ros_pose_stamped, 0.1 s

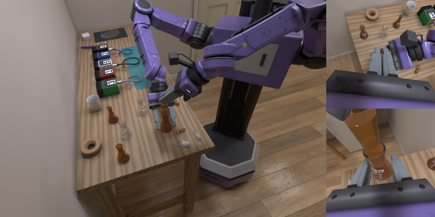R 558 -191 125, 66 52 -55, 62 -79 0, 47. L 553 -190 247, 21 -67 -71, -96 -29 0, 6. Camera 958 33 647, -63 -36 -69, -45 89 -6
right_pose: {position: {x: 0.5582, y: -0.1907, z: 0.1246}, orientation: {x: -0.831, y: -0.288, z: -0.451, w: 0.154}}
right_gripper: {position: 0.0470}
left_pose: {position: {x: 0.5532, y: -0.1905, z: 0.2471}, orientation: {x: 0.743, y: -0.550, z: 0.307, w: 0.226}}
left_gripper: {position: 0.0058}

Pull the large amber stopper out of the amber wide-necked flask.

right_pose: {position: {x: 0.5581, y: -0.1907, z: 0.1248}, orientation: {x: -0.831, y: -0.288, z: -0.451, w: 0.154}}
right_gripper: {position: 0.0375}
left_pose: {position: {x: 0.5534, y: -0.1906, z: 0.2505}, orientation: {x: 0.742, y: -0.550, z: 0.308, w: 0.227}}
left_gripper: {position: 0.0000}
